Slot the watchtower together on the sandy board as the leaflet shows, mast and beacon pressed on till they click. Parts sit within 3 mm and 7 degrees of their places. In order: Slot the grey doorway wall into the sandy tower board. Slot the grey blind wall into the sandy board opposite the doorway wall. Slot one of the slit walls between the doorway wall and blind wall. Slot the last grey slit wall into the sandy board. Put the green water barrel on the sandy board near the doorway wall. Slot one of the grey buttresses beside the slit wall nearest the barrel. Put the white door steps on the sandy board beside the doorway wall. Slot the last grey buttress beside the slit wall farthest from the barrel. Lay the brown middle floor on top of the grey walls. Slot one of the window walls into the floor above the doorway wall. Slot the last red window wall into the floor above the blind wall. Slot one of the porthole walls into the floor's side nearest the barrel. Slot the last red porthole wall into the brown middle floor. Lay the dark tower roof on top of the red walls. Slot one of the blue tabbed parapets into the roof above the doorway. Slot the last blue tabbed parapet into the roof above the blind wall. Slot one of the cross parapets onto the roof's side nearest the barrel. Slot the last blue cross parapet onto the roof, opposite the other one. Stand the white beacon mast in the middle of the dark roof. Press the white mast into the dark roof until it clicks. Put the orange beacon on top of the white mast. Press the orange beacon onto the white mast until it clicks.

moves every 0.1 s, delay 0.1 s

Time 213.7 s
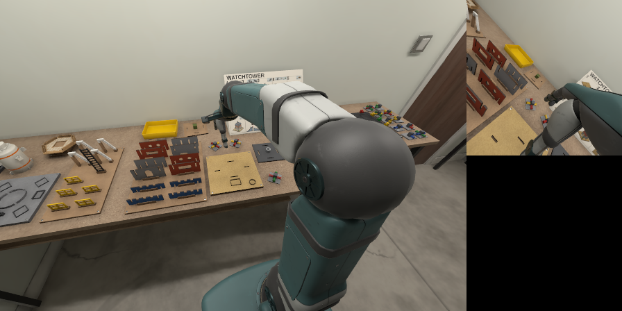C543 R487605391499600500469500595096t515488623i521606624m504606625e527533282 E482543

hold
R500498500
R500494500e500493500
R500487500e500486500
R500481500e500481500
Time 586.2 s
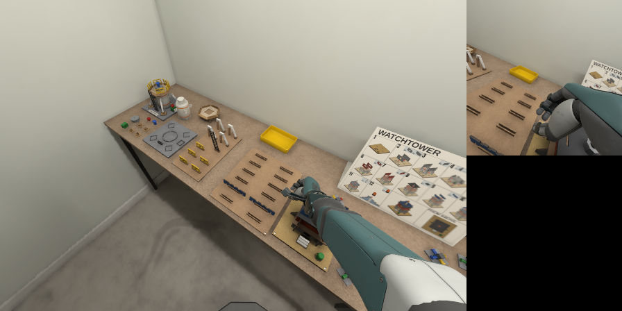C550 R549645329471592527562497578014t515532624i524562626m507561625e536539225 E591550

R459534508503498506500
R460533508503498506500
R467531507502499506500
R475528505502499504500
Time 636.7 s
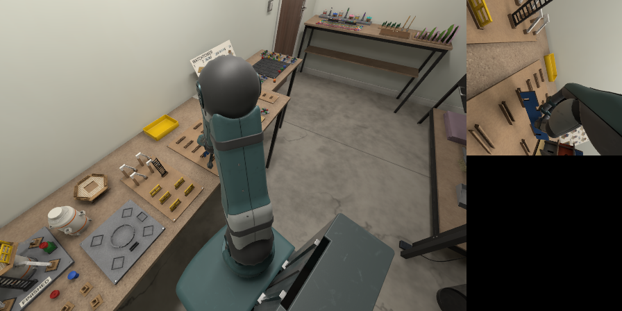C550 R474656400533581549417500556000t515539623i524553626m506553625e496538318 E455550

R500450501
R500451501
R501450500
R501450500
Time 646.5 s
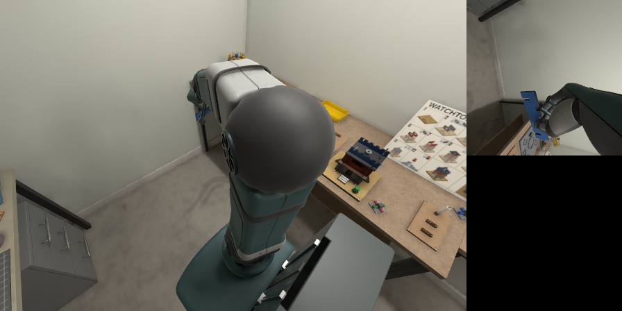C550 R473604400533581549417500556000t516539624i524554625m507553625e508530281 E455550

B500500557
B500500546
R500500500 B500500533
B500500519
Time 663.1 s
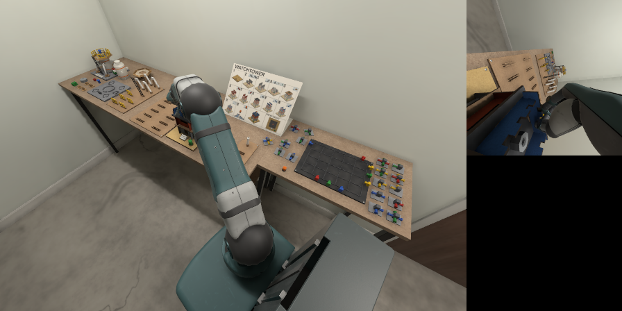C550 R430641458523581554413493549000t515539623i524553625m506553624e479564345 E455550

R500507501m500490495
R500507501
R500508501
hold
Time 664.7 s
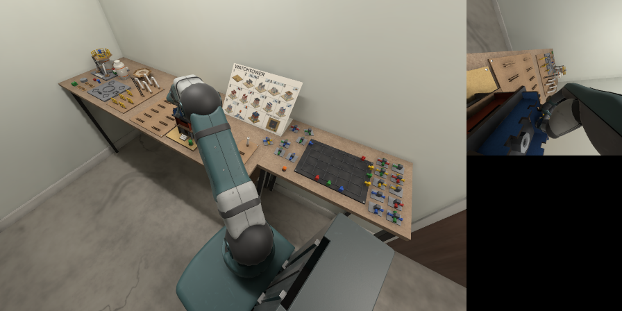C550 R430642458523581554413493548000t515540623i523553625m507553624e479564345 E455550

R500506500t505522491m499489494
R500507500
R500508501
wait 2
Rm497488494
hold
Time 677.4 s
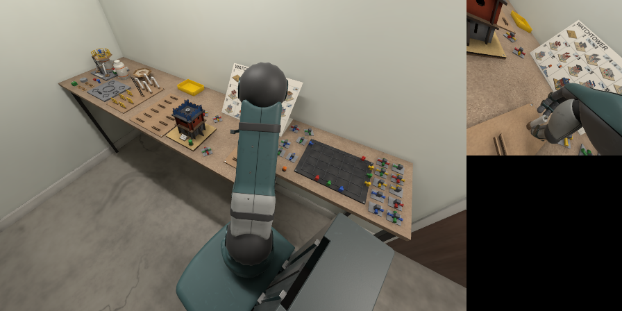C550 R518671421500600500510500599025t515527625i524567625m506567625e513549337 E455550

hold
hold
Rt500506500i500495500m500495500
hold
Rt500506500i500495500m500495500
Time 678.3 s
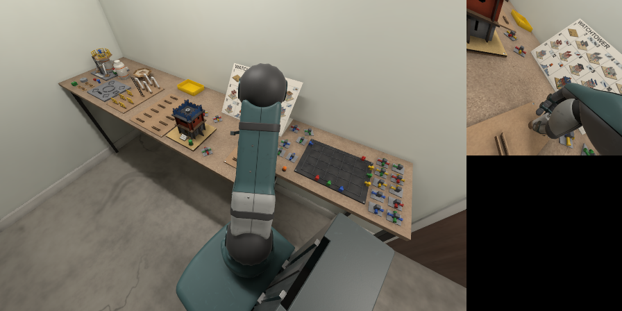C550 R518671421500600500510500599009t516535625i524560626m506560626e513550338 E455550

Rt499501500i500494500m500500499
Rt499500499i500494500m500500499
Rt500507498i499498499m500496499
Rt501515496i498497498m500492498
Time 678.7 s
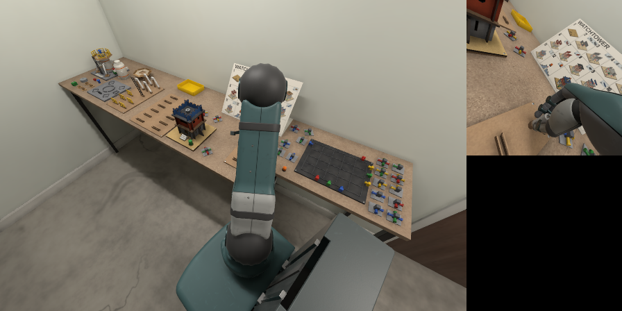C550 R518671421500600500510500599006t515535625i525553626m506559625e513550337 E455550

Rt502518494i498496497m499491497
hold
Ri499494498m499490496
Rt501514495m500490495
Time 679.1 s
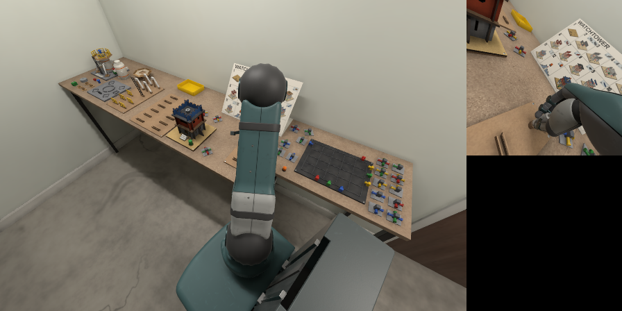C550 R518671421500600500510500599002t516539624i524554625m506559626e513550338 E455550

hold
hold
R500500499
R500498498
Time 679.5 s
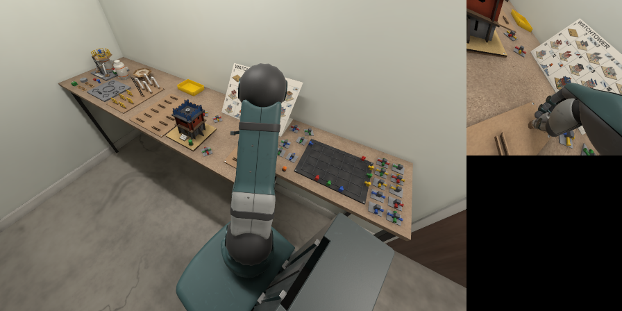C550 R518671421500600500510500599002t516539624i524553625m507559626e513550337 E455550

R500490499
R499482500
R498474500
R495471501500499500500
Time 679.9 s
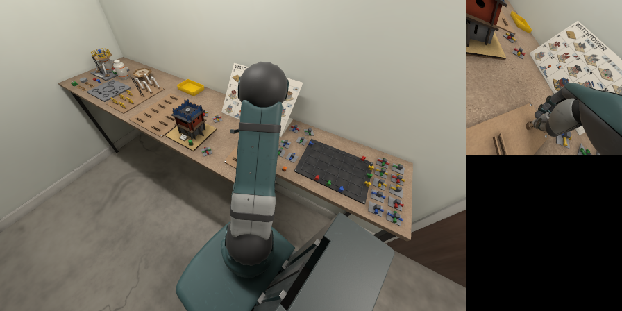C550 R518667421500600500510500599002t516539624i524553625m507558626e513548335 E455550

R485475506500496500500
R474481511500494500500
R463481515500492500500
R456479516501491500500
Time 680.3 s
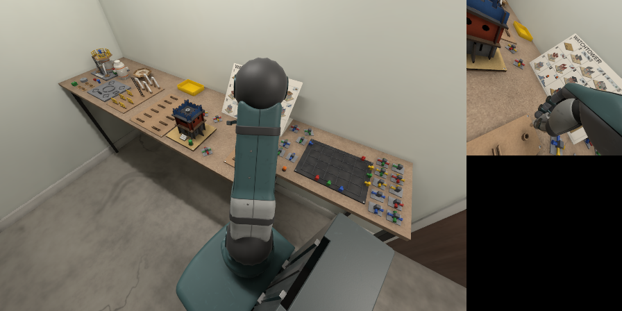C550 R511657423500600501505499600002t516539624i524553625m507558626e510544330 E455550

R452478517501490500500
R450478517501490500500
R450477517501491500500
R451475517501491500500
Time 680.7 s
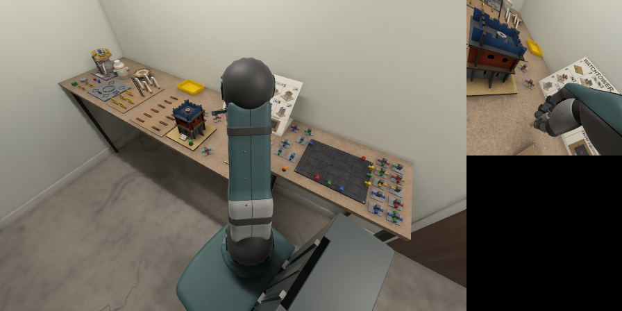C550 R492647431501600502491498600002t516539624i524553625m507558626e504544330 E455550

R452475516502492500500
R452475516502492501500
R452475516501492500500
R451475517501492500500m499489495
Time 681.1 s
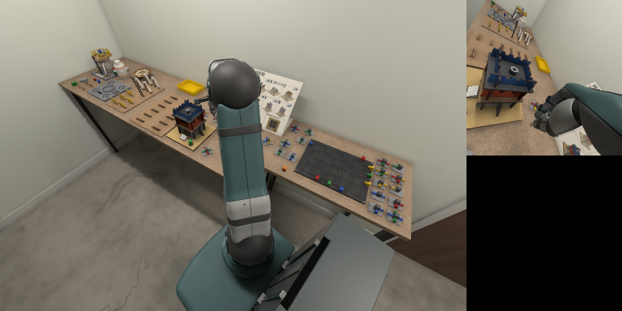C550 R469635439500600504477496597002t516539624i524553625m507558626e496547332 E455550

R450478517501493501500
R451483517502493501500
R452495516502493500500t500515495
R456507514501494500500t500517493i498493497m499488494
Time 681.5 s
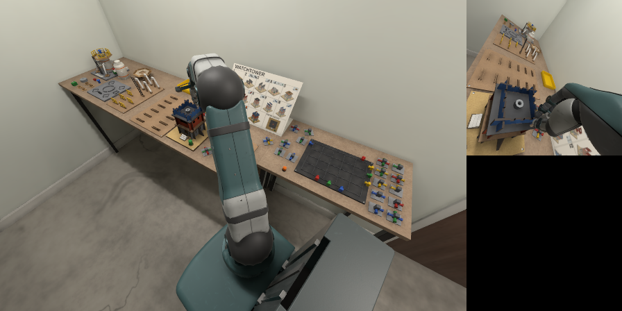C550 R448627447500600505466495594002t516539624i524553625m506558626e488553339 E455550

R472514509501496500500t500515495i498494498m499489495
R488514504t500514495i498495498
R497508500501500501500
Ri499495498m500490495
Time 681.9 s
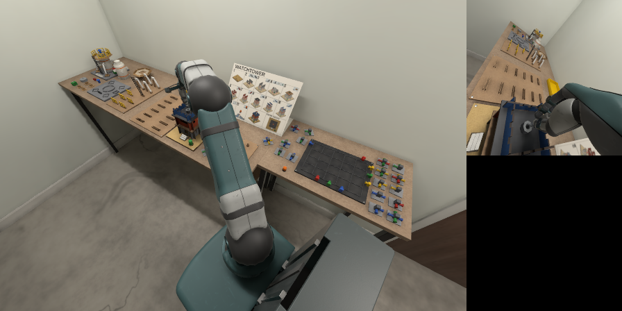C550 R439631450500600506461494592002t516538625i524553625m506558626e485558342 E455550

hold
hold
hold
hold
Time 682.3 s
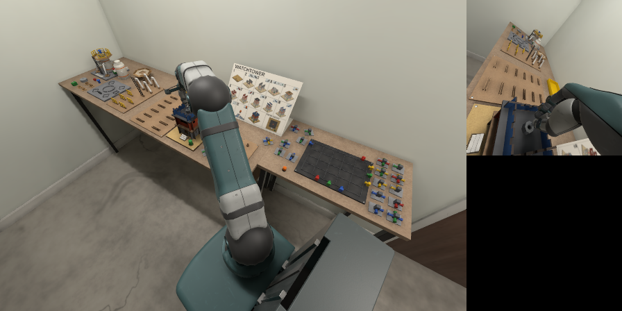C550 R438632450499600506461494592002t516538625i524553625m506558626e484558342 E455550

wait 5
R500501501499500500500
R501502501498501500500
R501503501
R500503500499500500500
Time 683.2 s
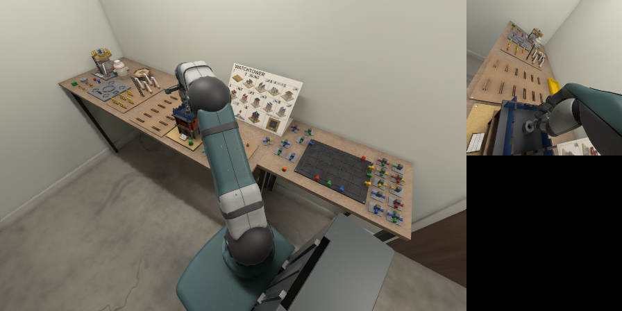C550 R438633450499600505462495593002t516538625i524553625m506558626e484559343 E455550

R500503500
R500503500
R500504500
R500504500
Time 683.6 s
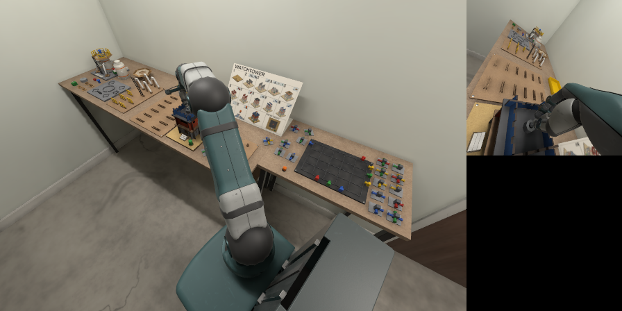C550 R438634450499600504462496592002t516538625i524553625m506558626e484559343 E455550

hold
R500501500
hold
hold
R500503500t499512496i499496499m499491496
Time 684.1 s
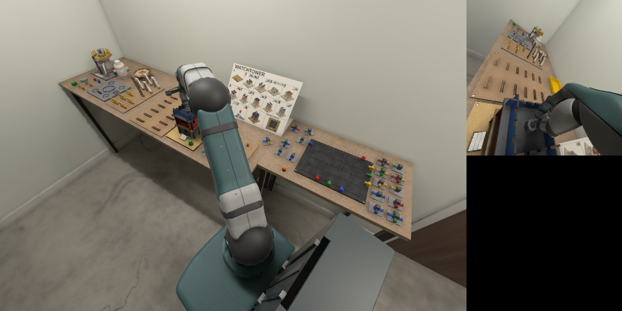C550 R438635450500600504462496592002t516538625i524553625m506558626e484560344 E455550

R500506500t499511497i499497499
R500506500t499509497m500492497
R500504500t499509497i499498499
Rt499508497
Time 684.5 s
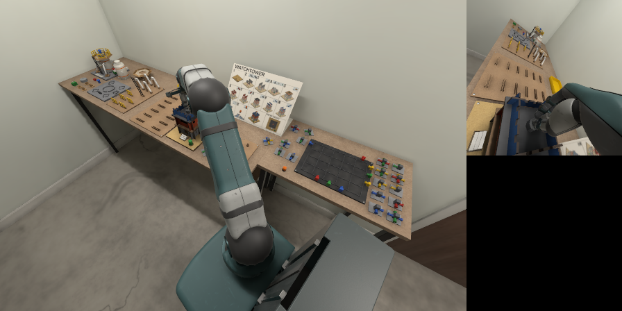C550 R438637450500600504462496592003t515538625i524553625m506558626e484560344 E455550

Rt499506498i500499499m500495497
Rt500502499i500499500m500498499
Rt500499500i500501500m500501500
Rt500497500i500503500m499503500
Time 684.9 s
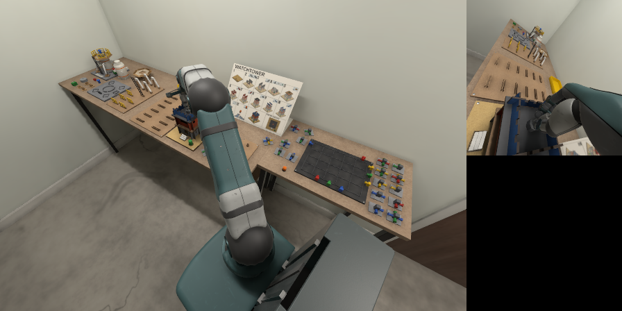C550 R438637450499600504462496592004t515537625i524553625m507559626e484560344 E455550

Rt500495500i500505500m499505500
Rt500493500i501510500m500507500
Rt500496500i500508501m500504500
Ri500505500m501500499
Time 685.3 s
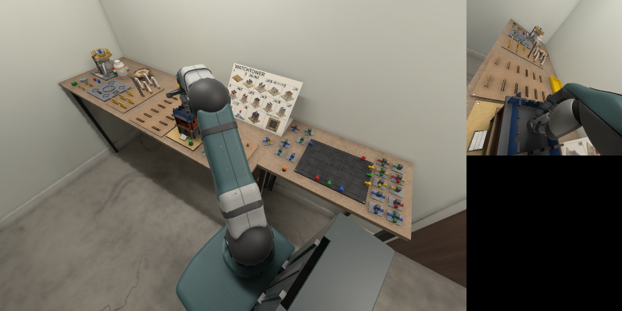C550 R438638450500600504462496592016t515531625i525560625m506564626e484560344 E455550

R500498500i499501500
R501492500499500500500m500498500
R501485500498501500500
R501480500498501500500
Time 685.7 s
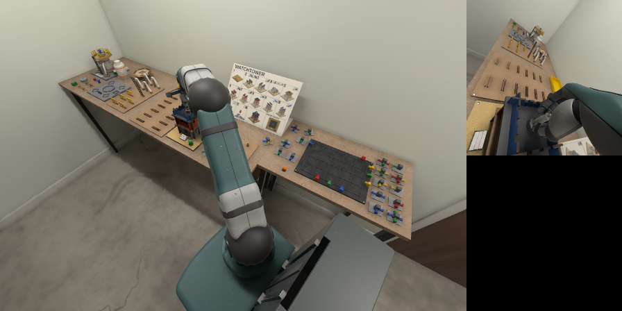C550 R439635450500600503462497593018t515530625i524563625m506563625e484560344 E455550

R501479500498501500500
R501482500498501500500
R500487500
R500493500
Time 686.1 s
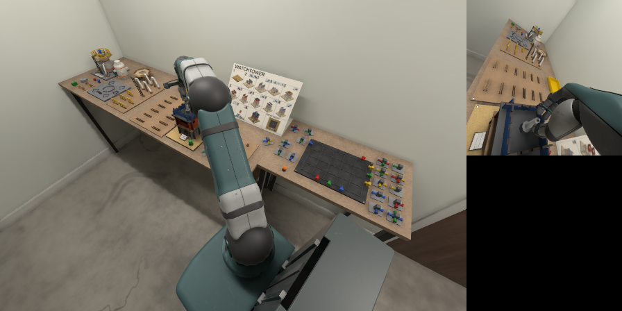C550 R439627450500600501464499593018t515530625i524563625m506563626e485559343 E455550

hold
hold
Rt500506500i500495500m500494500
hold
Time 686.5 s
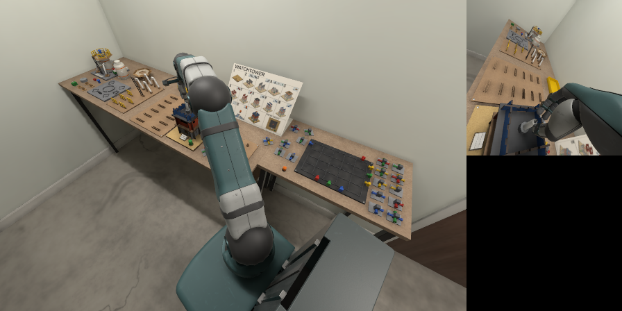C550 R439626450500600500464500593016t515531625i524562625m506562626e485559343 E455550

Rt500506500i500495500m500494500
Rt500506500i500495500m500494500
Rt500506500i500495500m500494500
Rt500506500i500495500m500494500
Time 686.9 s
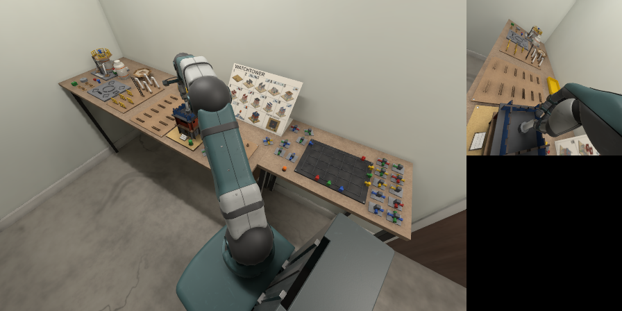C550 R439626450500600500464500593003t516538625i524557626m506555626e485559343 E455550

Ri500495500
Rt500505498i500498499m500498498
Rt500509497i499496499m500496498
Rt500507498i499498499m500497498
Rt500505498
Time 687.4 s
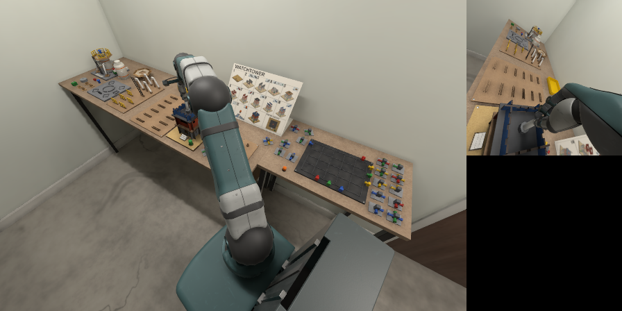C550 R439626450500600500464500593000t516543624i524552626m506551625e485559343 E455550

Rt500504499m500498499
R500503500
R500506500
R500507500
R500507500
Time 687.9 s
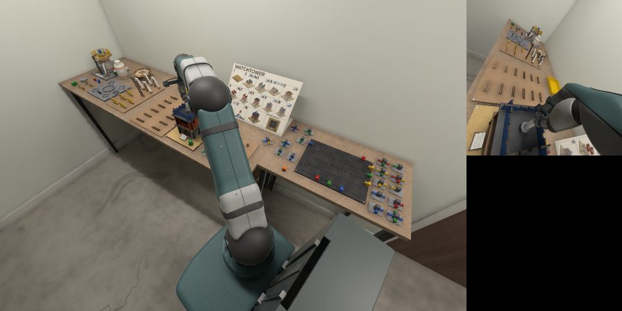C550 R439628450500600501464499593000t516543625i523552625m507551625e484559343 E455550

R500507500
R500507500t500506498m499497499
R500509500t500506498i500498499m499497499
R501513500
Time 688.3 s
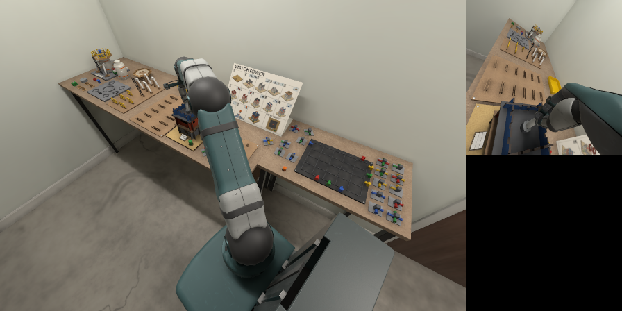C550 R439630450499600501464499593000t515544624i523551625m506549625e484559344 E455550

R501517500m500498499
R500520501498500499500
R500522501t500508497m500499499
R501524501t501510496i500499500m500498499
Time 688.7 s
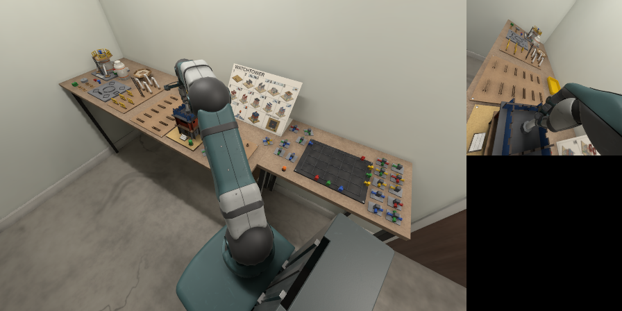C550 R438630451499600502464498593000t516543625i523549624m506547624e484560345 E455550

R501525500
R501524500
R501519500
R501513499
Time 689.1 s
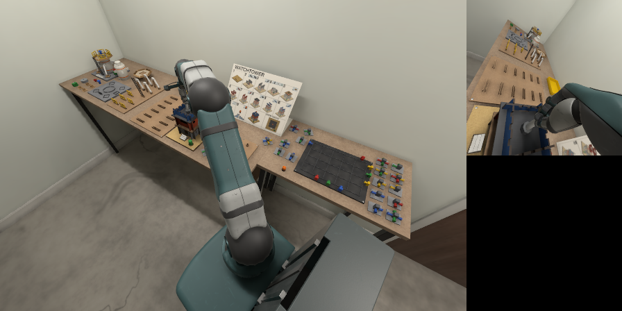C550 R438630452499600503464497593000t516542625i523548623m506546623e484560345 E455550

R501507499
R501502499
R501500500
R501500500
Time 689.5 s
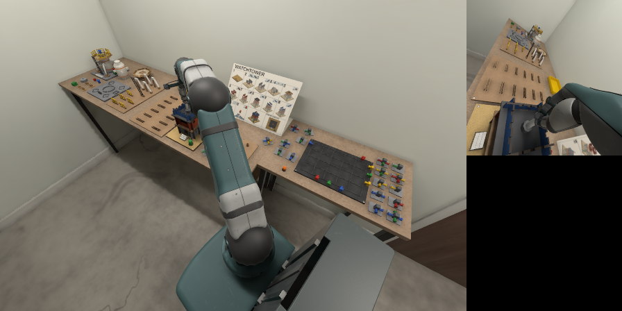C550 R439630450500600500464500593000t516544624i524550624m506547624e484559344 E455550

Rt499504498i500502500m500503500
R500500501t499494500i500507501m500510502
R500500501t499488500i501511500m500515501
Rt498487501i501511501
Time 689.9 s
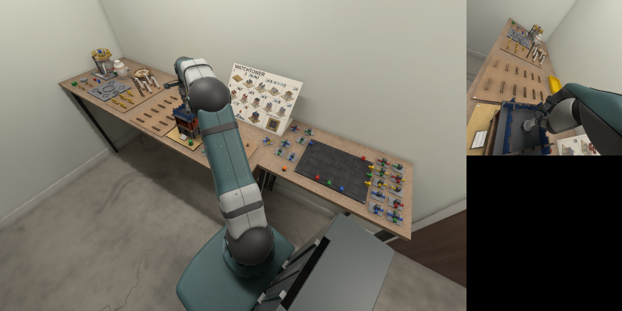C550 R439630450500600500464500593001t516540624i524556625m506555625e484560344 E455550

Ri500509500m500508500
Rt500496500i499503500
hold
R500499500
R500493500
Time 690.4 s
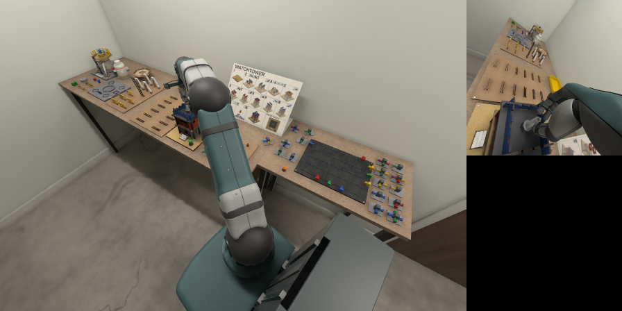C550 R439630450500600500464500593017t515531624i524563625m506563625e484560344 E455550

R500487500
R500487499
R500490500
R500495500
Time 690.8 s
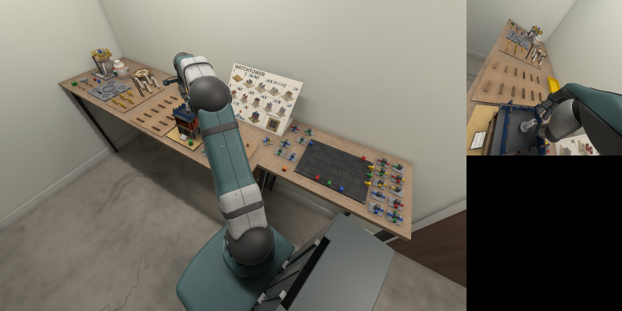C550 R439625450500600500464500593017t515531624i524563625m506563625e485559343 E455550

hold
hold
R514502499500502500500t500493500i500506500m500506500
R529505498500504500500
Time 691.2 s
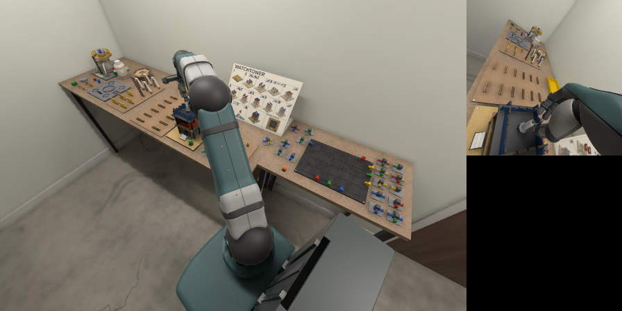C550 R440624450500600500464500593017t515531624i524563625m506563625e486558342 E455550

R542507496500506500500
R550511494500507500500
R553513493500508500500
R554513493500509500500
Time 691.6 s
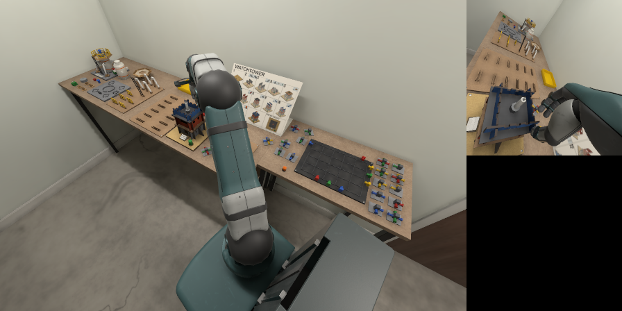C550 R455627448500600500472500596029t515525624i524569625m506569625e491553339 E455550

R554513491500509500500
R553514489500508500500
R553514486500508499500
R553514484499508499500
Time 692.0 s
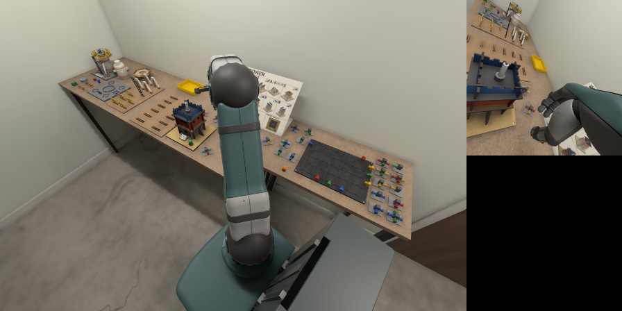C550 R481634443500600501486499599029t515524624i524569625m506569625e501547334 E455550

R552514482499509500500
R551514481500509500500
R551514480500509500500
R550515478499509500500
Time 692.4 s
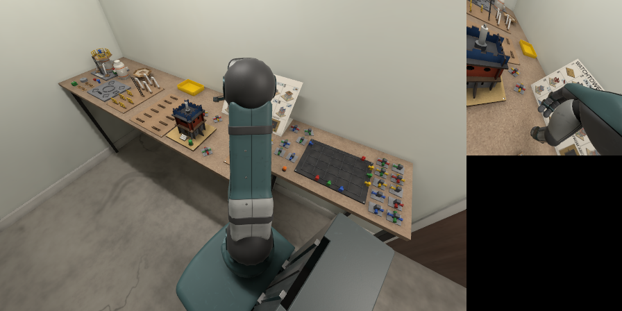C550 R502640435500600501499499600030t515524624i524569625m506569625e508543329 E455550

R548515475499509500500
R547515472500509500500
R546515471500509499500
R546515470500510500500
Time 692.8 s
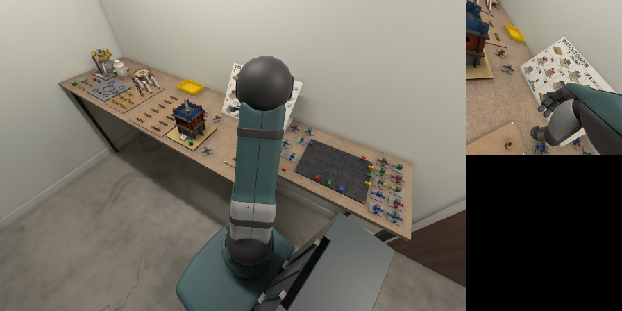C550 R522647424500600500514500599030t515524624i524569625m506569625e514541325 E455550

R544515468500510500500
R542516465499510500500
R540516463499510500500
R538517462500510499500
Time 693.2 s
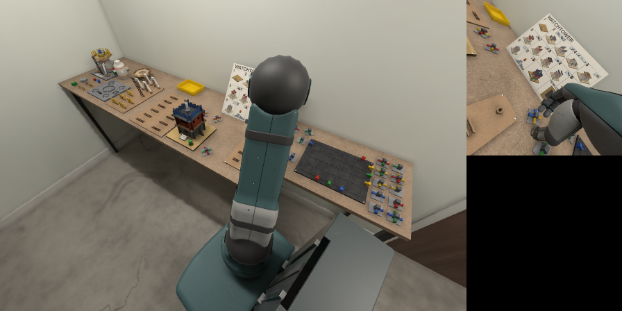C550 R538653412499600500527500596030t515524624i524569625m506569625e518540321 E455550

R537517461500510499500
R536516460499511500500
R534517458499511500500
R530518460500510499500
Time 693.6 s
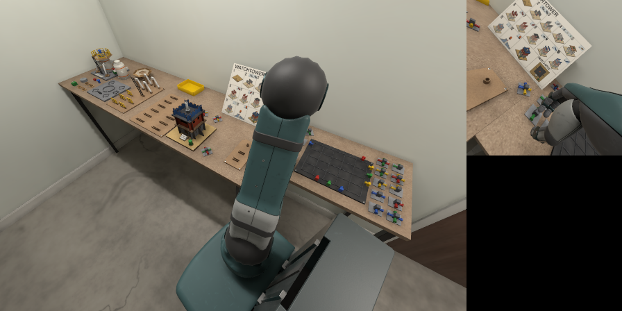C550 R553660395499600500542500591030t515524624i524569625m506569625e523539317 E455550

R521519470500507499500
R512518483499504500500
R506511493
hold
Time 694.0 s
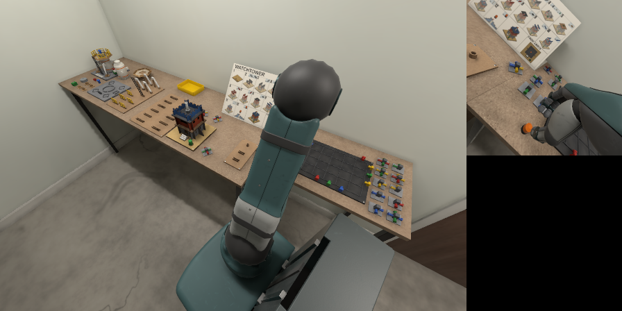C550 R562668383500600500551500586030t515524624i524569625m506569625e527540317 E455550

hold
hold
hold
hold
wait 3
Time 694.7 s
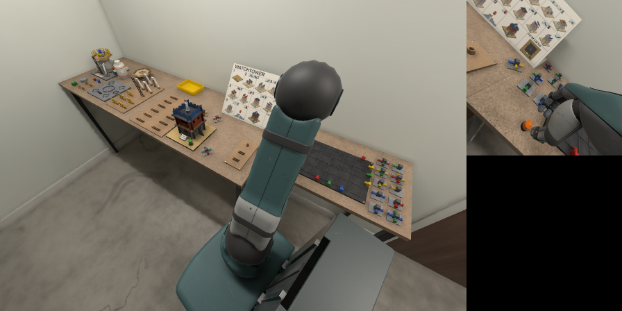C550 R562669382500600500552500586030t515524624i524569625m506569625e528540317 E455550

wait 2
R498507500
R496515500500499500500
R495518500
R496518500500499500500
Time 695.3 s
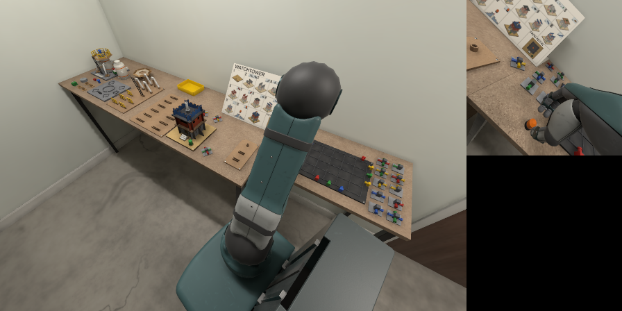C550 R561673382500600500551500586030t515524624i524569625m506569625e529541320 E455550

R498516500
R500513500
R500507500
R500502500
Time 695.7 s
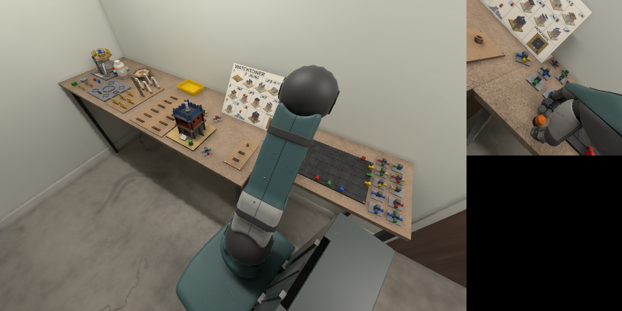C550 R561679382500600500550500586030t515524624i524569625m506569625e532546326 E455550

hold
Rt500504500i500496500m500496500
hold
Rt500504500i500496500m500496500
Rt500504500i500496500m500496500
